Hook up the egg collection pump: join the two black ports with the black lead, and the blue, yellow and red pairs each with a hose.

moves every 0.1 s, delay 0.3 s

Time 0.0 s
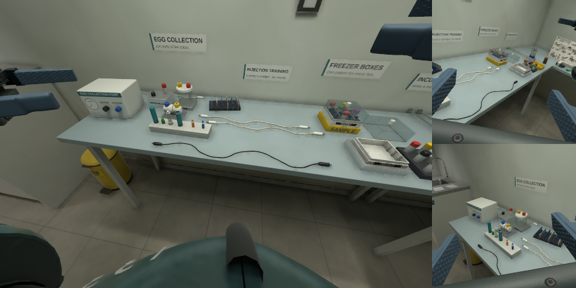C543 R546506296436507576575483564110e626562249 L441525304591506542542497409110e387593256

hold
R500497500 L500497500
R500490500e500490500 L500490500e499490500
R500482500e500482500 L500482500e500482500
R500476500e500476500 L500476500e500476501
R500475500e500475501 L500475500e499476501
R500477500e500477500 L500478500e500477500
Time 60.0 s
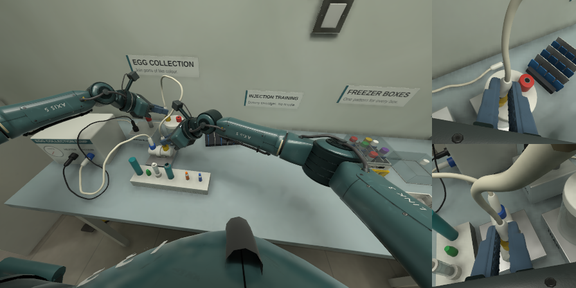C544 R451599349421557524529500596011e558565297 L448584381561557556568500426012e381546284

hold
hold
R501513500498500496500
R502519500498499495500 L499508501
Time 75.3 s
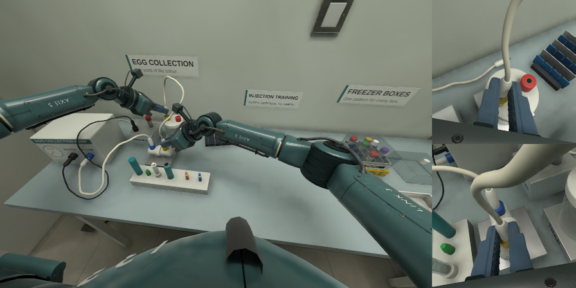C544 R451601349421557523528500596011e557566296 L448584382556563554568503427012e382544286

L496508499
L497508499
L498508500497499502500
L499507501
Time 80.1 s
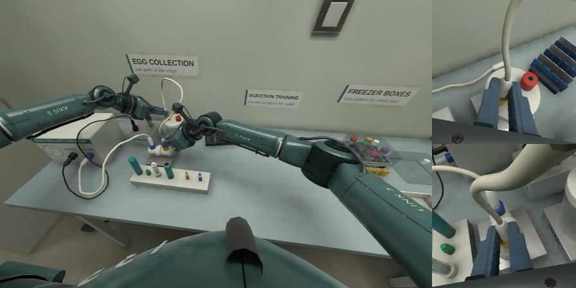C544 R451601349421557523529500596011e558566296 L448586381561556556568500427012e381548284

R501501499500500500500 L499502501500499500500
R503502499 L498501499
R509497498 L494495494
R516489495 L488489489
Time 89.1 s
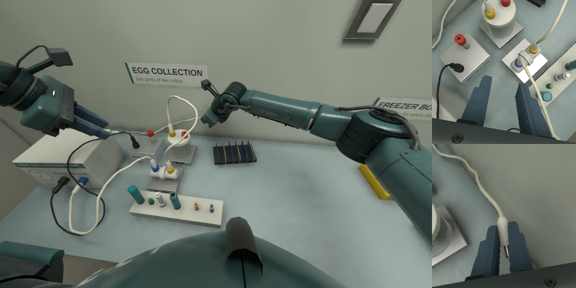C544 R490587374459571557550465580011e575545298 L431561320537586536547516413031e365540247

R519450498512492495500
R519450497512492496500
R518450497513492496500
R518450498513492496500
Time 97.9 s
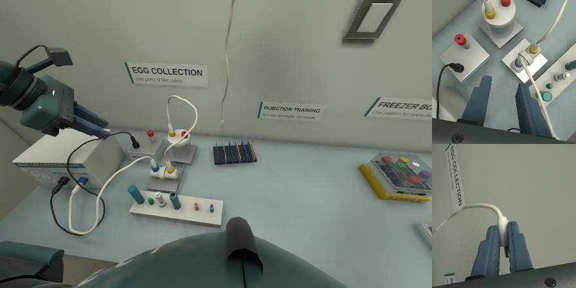C544 R524483343452541577512416553011e605503269 L431561320537586536547516413031e365540247

R501505465497504501500
R502513471496504501500
R504522478496504501500e511501487
R506529483495505501500
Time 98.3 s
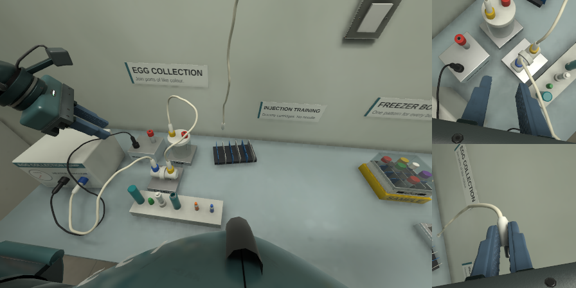C544 R524483327456543579516417554011e608501263 L431561320537586536547516413031e365540247

R509533485494505502500
R515533485494505502500
R522531483494504502500
R529528481493503502500
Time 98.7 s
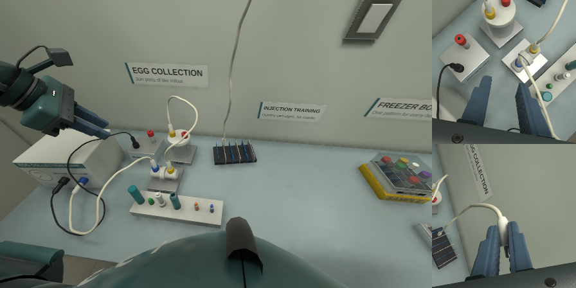C544 R526492318461547579521421558011e613503258 L431562320537586536547516413031e365540247

R533526479493503503500
R536526479493503503500
R537527479492503503500
R538529479491503503500
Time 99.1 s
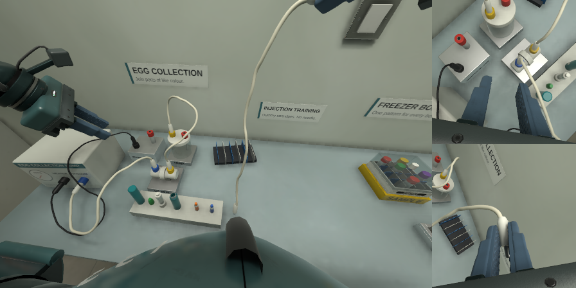C544 R534504311463552577527426562011e620509252 L431562320537586536547516413031e365540247

R540531479491502504500
R541533479490502504500
R541534479490502504500
R540537480489502504500
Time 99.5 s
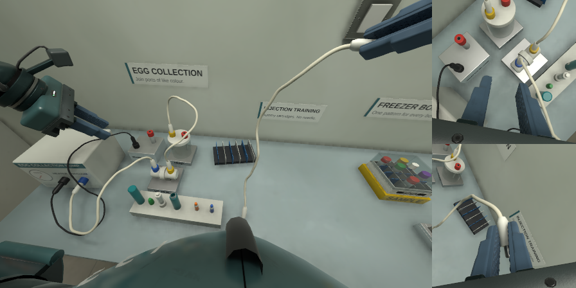C544 R552517301463559572534436569011e631526233 L431562320537586536547516413031e365540247

R538540481489501505500
R537542481490500505500e492531449 Le499500500
R536543482490500504500e489529453
R534544483490500504500e486523459
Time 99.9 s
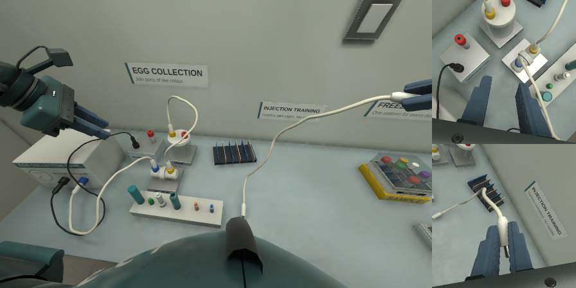C544 R569532292460566564539450577011e633541210 L431562320537586536547516413031e365540247

R532547484490500504500e484517462
R531548484491500504500e483513466
R530549485491501504500e485510473
R528549486491501504500e487506478
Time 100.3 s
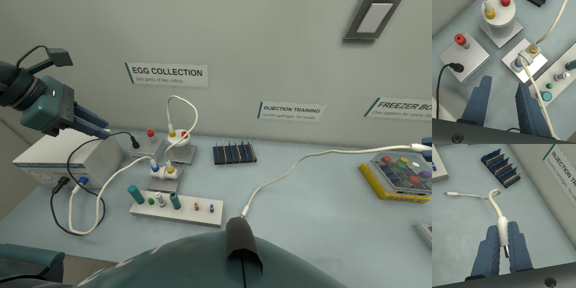C544 R583550285455571554542464583011e627551192 L431562320537586536547516413031e365540247

R526549488491500504500e490504483
R524547489492500504500
R521547490492500504500
R520547491492500503500
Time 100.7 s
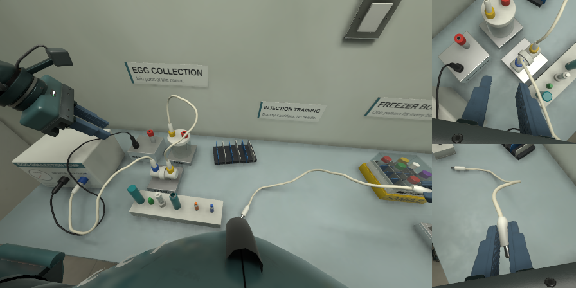C544 R595571278450574545545478587011e621554182 L431561320537586536547516413031e365540247

R518545492493500503500e502499503
R516542493494500502500e503501505
R513539494495500502500
R511536495496500501500
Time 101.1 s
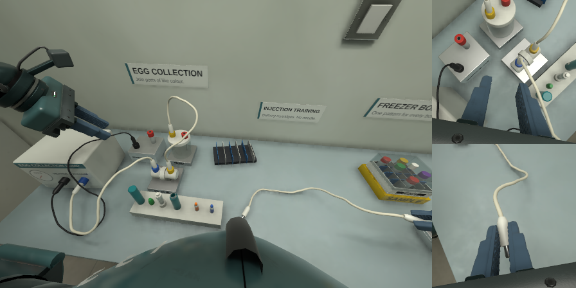C544 R604591274446576536545490589011e620553180 L431562320537586536547516413031e365540247

R509534495497501501500
R508530496498501501500
R507526497e503503507
R505521498499500500500e502504505
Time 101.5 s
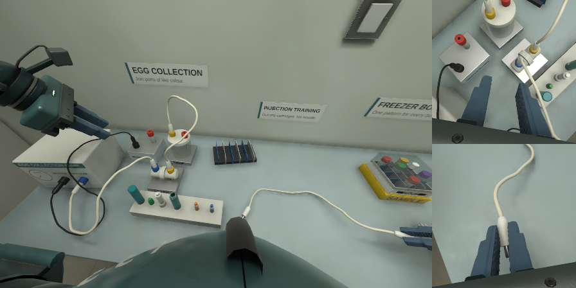C544 R609607271443577531545498589011e622552183 L431561320537586536547516413031e365540247

R504517499
R502512499
R501508499
R501504500
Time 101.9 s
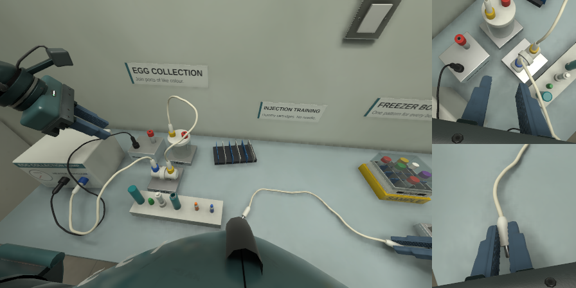C544 R612618270443577529546500589011e623553185 L431561320537586536547516413031e365540247

hold
R500500500
hold
R500500500500500500521
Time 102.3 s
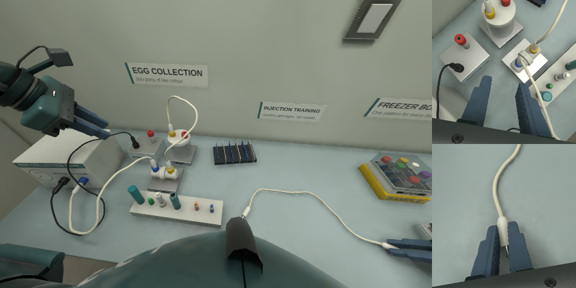C544 R612621270443577529546500589011e623553186 L431562320537586536547516413031e365540247

R500500500
hold
hold
hold
hold
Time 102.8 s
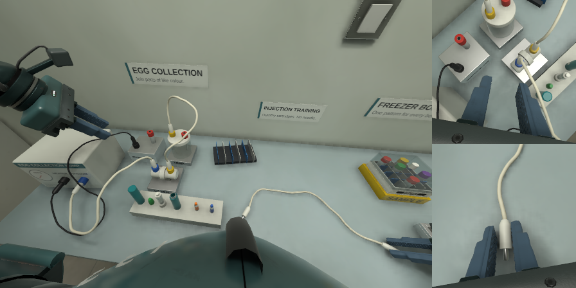C544 R612621270443577529546500589028e623553186 L431562320537586536547516413031e365540247

R500498500
R500492500
R500485500
R498478502498500497500
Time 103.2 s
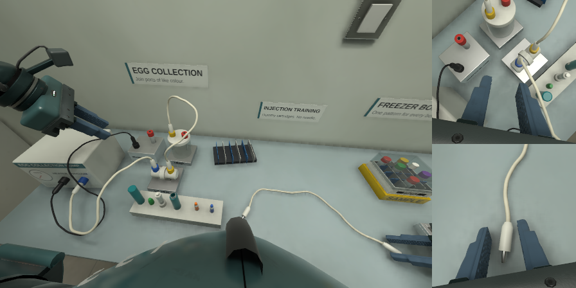C544 R612621270443577529546500589032e623553186 L431562320537586536547516413031e365540247

R495475504496500493500
R490479508493500486500e504492506
R487486511490500481500e509491516
R486490513488500477500e514488527
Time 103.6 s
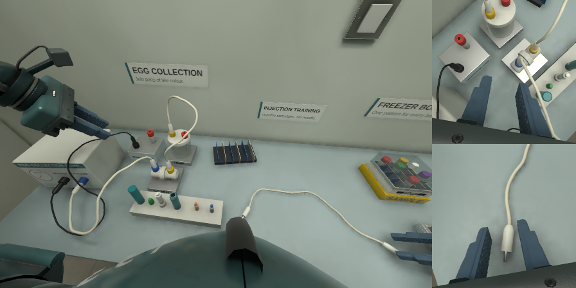C544 R612614270445579528546500589032e623551184 L431561320537586536547516413031e365540247

R486490514488500476500e516489537
R485490514488500476500
R486489514488500476500
R486489514488500476500
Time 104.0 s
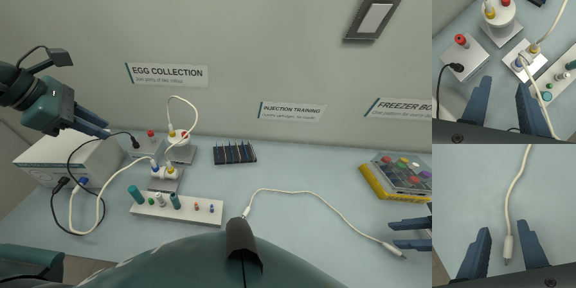C544 R607608275470594515545500589032e628547194 L431561320537586536547516413031e365540247

R486488514488500476500
R486488514488501476500
R486487514488501476500
R486486514488500476500
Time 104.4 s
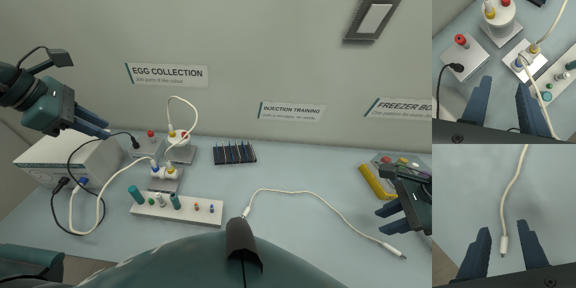C544 R601603281504600498545500589032e633542220 L431562320537586536547516413031e365540247

R486486513489500478500e477486570
R488489510491500483500e479482552
R492492507494500488500e482483535
R497496504497500494500e490489517
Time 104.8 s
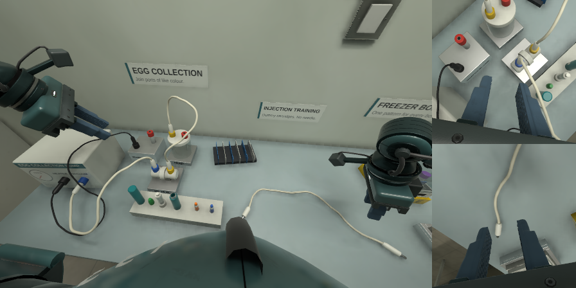C544 R595597287538590481545500589032e628537250 L431562320536586536547516413031e365540247

R499499501
hold
hold
hold
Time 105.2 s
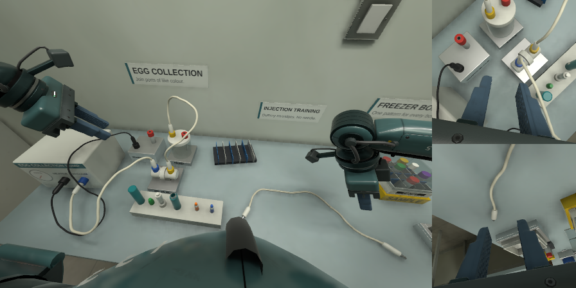C544 R592594290551582474546500589032e623532260 L431562320537586536547516413031e365540246

hold
B498498500
B492491500
B484483500
B478475500
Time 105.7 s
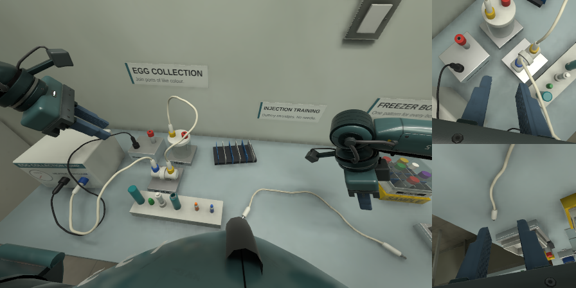C544 R592594290551582474546500589032e623532260 L431562320537586536547516413031e365540247

B475471500
B475472500
B478476500
B485483500
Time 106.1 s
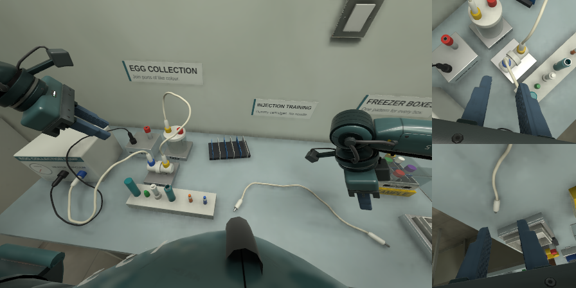C544 R592594290551582474546500589032e623532260 L431562320537586536547516413031e365540247

B493492500
hold
hold
hold
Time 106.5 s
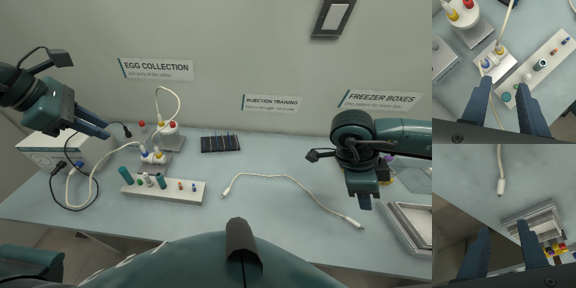C544 R592595290550582474546500589032e623532260 L431561320536586536547517413031e365540247

hold
hold
hold
R500501500 L508502497498499502500
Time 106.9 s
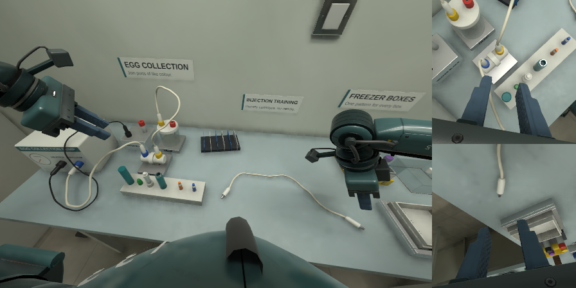C544 R592594290551582474546500589032e623532260 L431562320537586536547516413031e365540247

R500502500500501500500e499496501 L519504494496498505500
R501504501500502500500e498494502 L534507490492497509500
R500505501500502500500e498494502 L545509487489495512500
R501506501500502500500 L554511484487494514500
R501507501500503500500 L558512482486494514500
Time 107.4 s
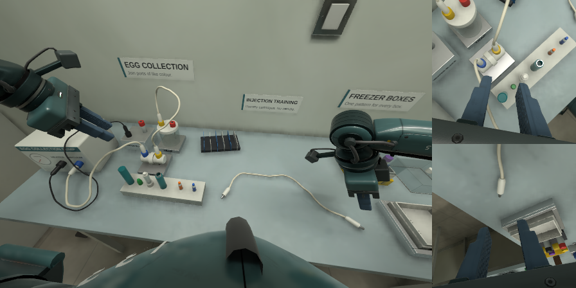C544 R592595290550582474547500589032e623531260 L436563318532589533548515414031e367539256

R501509501500504500500 L559512483486493514500e561482579
R501510501500504500500 L558514486486493514500
R501510501500504500500 L557517492486494514500
R501511501500504500500 L556522499487495514500e575487544
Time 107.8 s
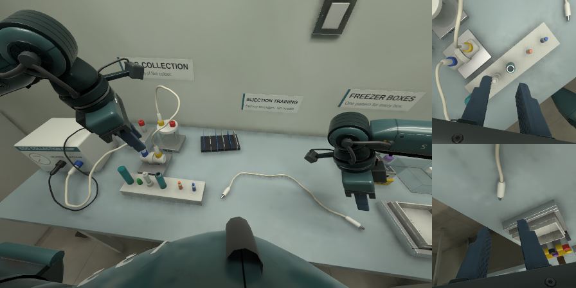C544 R593597290550582472549499587032e622530261 L456567312514597519552509415031e379536282

R501511501499505500500 L555526507487495513500e576491533
R501510501500505500500 L554527512488495512500e575491523
R501510502500504500500 L554529513488495512500e576499516
R501510501500504501500 L552529513488495512500e578501508
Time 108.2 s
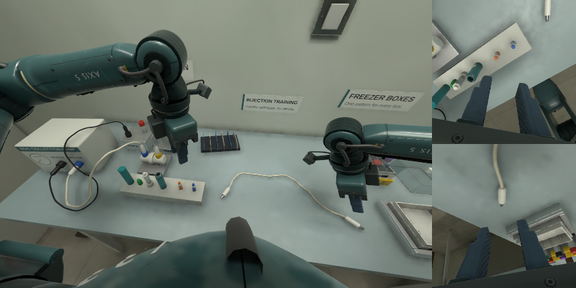C544 R593602290548582469555500584032e622533263 L482576309489599497559504419031e417529309

R501509501500504501500 L548532512488495512500e575511501
R500508501500503500500 L541535511489495511500e569518495
R500506501500503500500 L528541506489495510500e558525492
R500505501 L516544503490496508500
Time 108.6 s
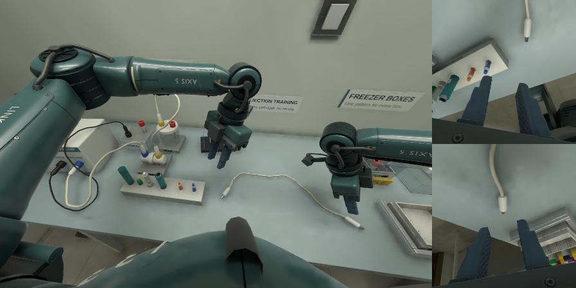C544 R594606291545582465560500580032e621535263 L504587314472593478565501424031e450530313

R500504500500502500500 L506539501493497506500
R500503500 L502528500496498504500
L500514500
hold
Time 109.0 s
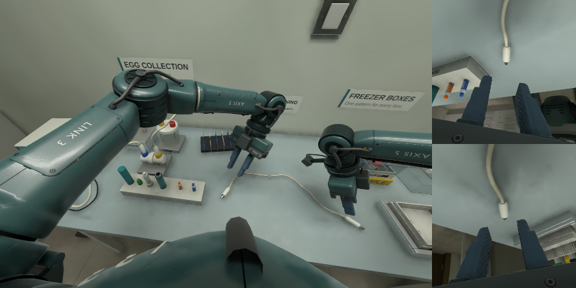C544 R594609291544582464563500578032e621536264 L514604317461584462570500428031e469542310

hold
hold
L500500500
hold
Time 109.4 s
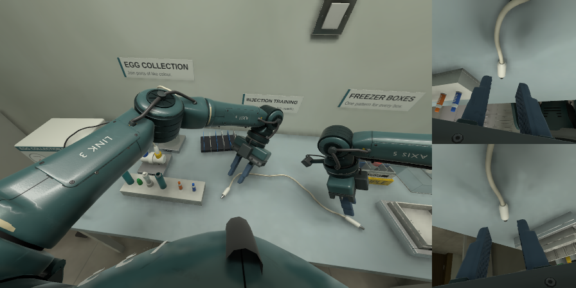C544 R594609291544582464564500577032e621536264 L514609317459582460571500429031e471545309

hold
L499500501
hold
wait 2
R504506497500503500494 L496506495500501500500
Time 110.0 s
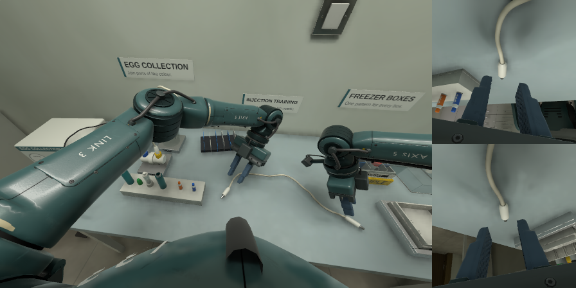C544 R594609291544582464564500577032e621536264 L514609317459582460571500429031e471544309

R509514493500505500490 L491513491500502500497
R513520490500507500500 L486519488499503500500
R514522490500507500500 L485520487499503500500
R510521492500505500500 L489520490500502500500
R505517495500502500500 L494517495
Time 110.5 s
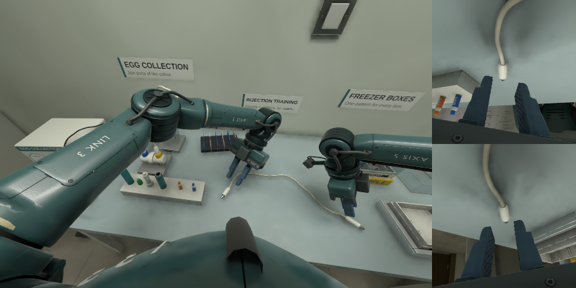C544 R596613289542582461567500574022e622538262 L511613315459582461569500428028e467546310

R502512498 L498512498
R501508500 L500508499
R500504500
hold
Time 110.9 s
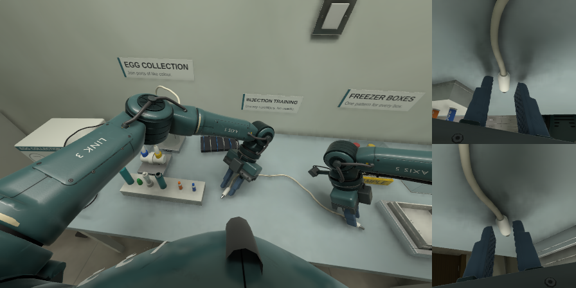C544 R600621286540582459572500570022e623541261 L507621311457582461567500426028e464549311

L500503500
R500503500500500501477 L500503500500501500472
hold
hold
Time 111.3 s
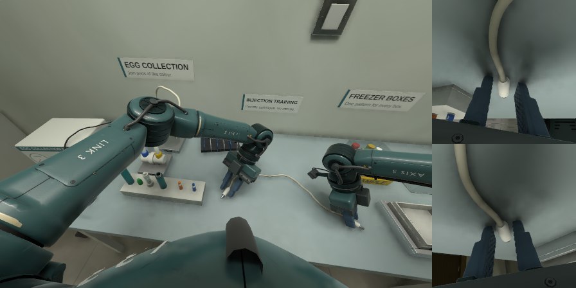C544 R600622287540582459572500570022e623541261 L507621311457582461567500426028e465549311

hold
hold
hold
R499495498 L500496500
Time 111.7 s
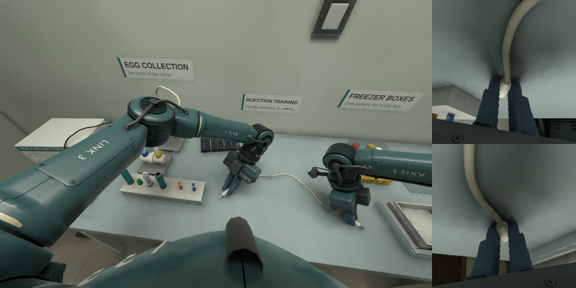C544 R600622287540582459572499570011e623541261 L507621311457582462567500426012e465549311

R499485499 L499487500
R497470502501500501500 L498471501501499499500
R492459505502499503500 L497458503503498498500
R481455513505498508500e501480495 L493449507508497496500
R470456520508497512500 L489446510513495494500
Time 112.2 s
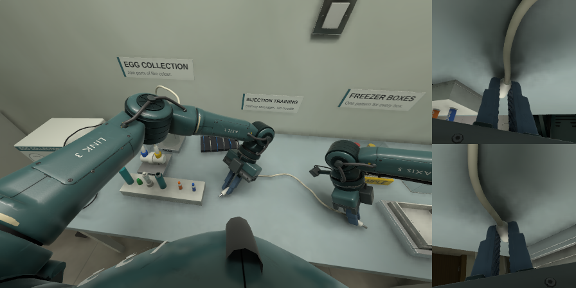C544 R599616287539583459572500570011e624539259 L507616311458582462567500426012e463546312

R460458526511496516500 L485443513517493491500
R454459530512495519500 L482442516519492490500
R451459532513495520500 L481441517521492489500e453453489
R451459532513495520500 L480443518521491489500e455457484
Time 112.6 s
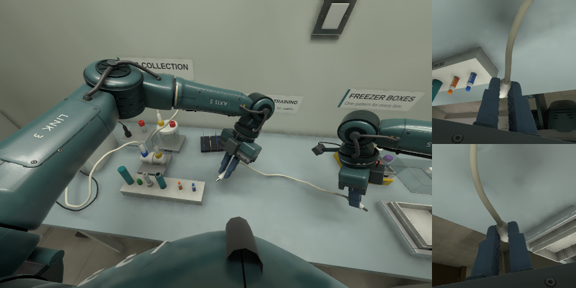C544 R588598294527592471568503573011e624532257 L503593315468591474572506431012e449528313

R450462532513495520500 L477446519521491489500
R448466533513495520500 L472452521521492490500
R444472534513496520500e487492517 L463463524521492490500
R441478534512496519500 L454474527521492490500
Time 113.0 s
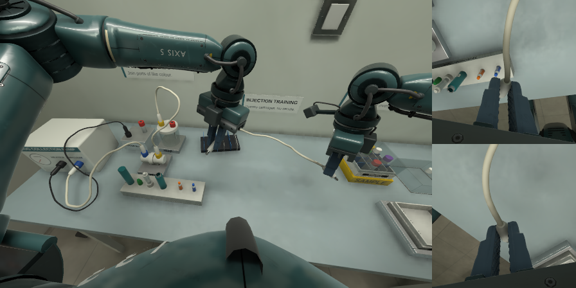C544 R567581308501599490561508579011e621527261 L494569322485599501582513444012e430511307

R439482535512496518500 L447483529520492489500
R438484535512496518500 L443487530520492489500
R439484536512496519500 L441488530520492490500
R439484536512496519500e477506524 L441488530521492490500
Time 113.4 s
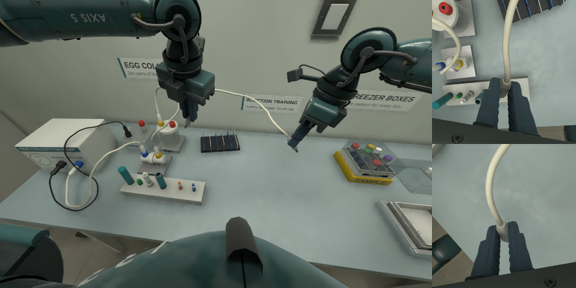C544 R543571323474596506554509584011e615525270 L476557333499595530590514458012e405508297

R439484536512496518500e474507524 L442488530520492490500e453527459
R439484535512496518500e472509525 L442489529520492490500e460529458
R441487533512496517500 L448495526518493491500e468530462
R444493531511497516500 L455506522515494493500e475531467
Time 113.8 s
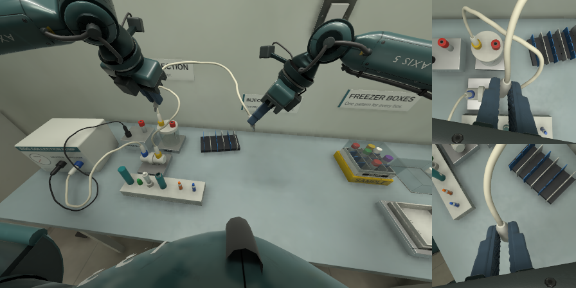C544 R518563338450584520546507588011e604527281 L452552345508582556596510473012e382519281

R449504526508498512500 L467519517511495495500e483526475
R455514521506498509500 L477531513508497496500e488521480
R459522516505499507500 L483539510506498497500e492517485
R461527514504499505500 L486542508505498498500
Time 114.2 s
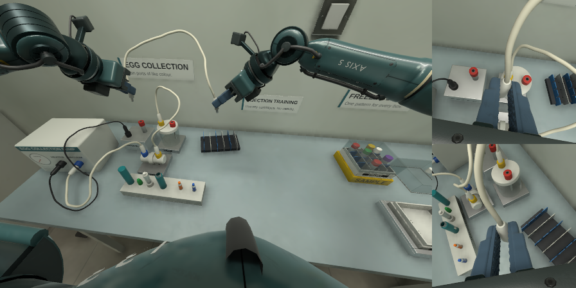C544 R494560350432568527540503591011e592532290 L433554355510567574598504483012e372531267

R463527513503499504500 L487541507504498498500
R467526512502500504500 L488539506504499498500
R475520510502500503500 L491529505503499498500
R483513506 L494519503502499499500
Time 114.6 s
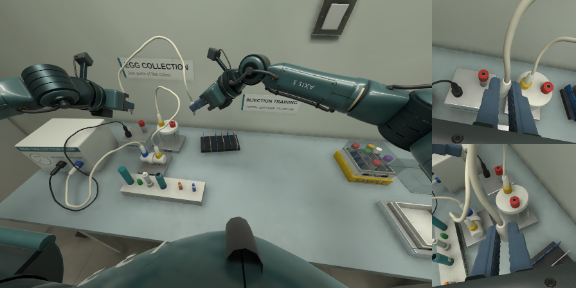C544 R479568356426561529538501592011e583538295 L427568358510561578599502486012e369536263

R492506503501500501500 L497509502
hold
hold
R500500500
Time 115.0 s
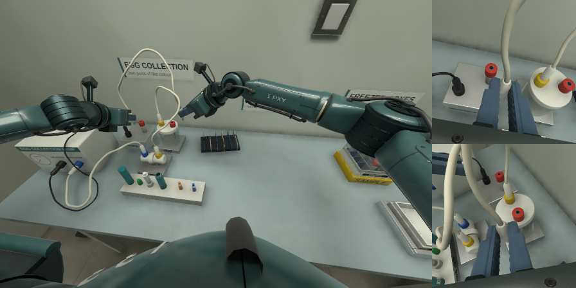C544 R469576359424557531538501593011e572545298 L424580360510558581599500487012e368540261

hold
hold
R494502507 L497500508
R488505515 L493501517
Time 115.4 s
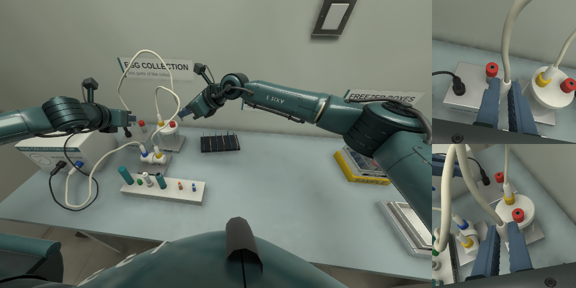C544 R469576359424557531538500593011e572545298 L424580360510558581599501487012e368540261

R482508523 L488503526501500499500
R479508526 L487504530
R478509523 L490505529
R480510518 L494506524e508494517
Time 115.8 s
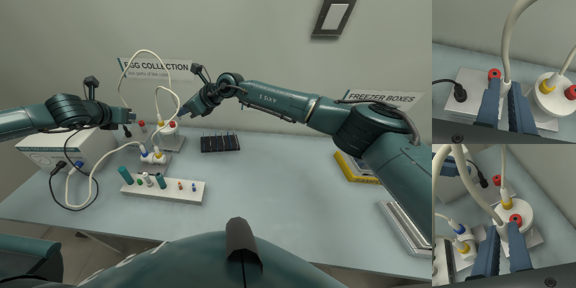C544 R465577365424557530538501593011e564548299 L421580367510558581599500487012e369539264

R487507510 L498505515
R494503504 L499502507
R498501501 L500501502
hold
